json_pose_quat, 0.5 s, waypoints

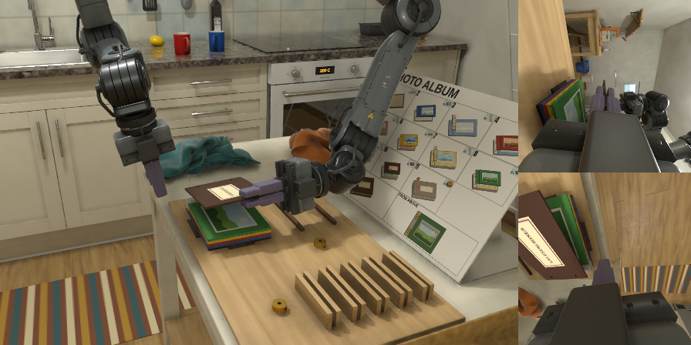R 308 -39 907, -6 20 -98, 33 -92 -21, 0. L 370 127 916, 46 -89 -2, -19 -12 97, 8. Base. Camera 1111 113 1283, -92 4 -40, 4 100 1
{"right": {"position": [0.308, -0.039, 0.907], "rotation": [0.102, -0.980, -0.168, 0.015], "gripper": 0.000}, "left": {"position": [0.370, 0.127, 0.916], "rotation": [0.657, 0.709, 0.088, 0.240], "gripper": 0.008}, "base": [0.000, 0.000, 0.000]}

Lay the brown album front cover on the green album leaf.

{"left": {"position": [0.370, 0.128, 0.896], "rotation": [0.657, 0.710, 0.091, 0.239], "gripper": 0.000}}
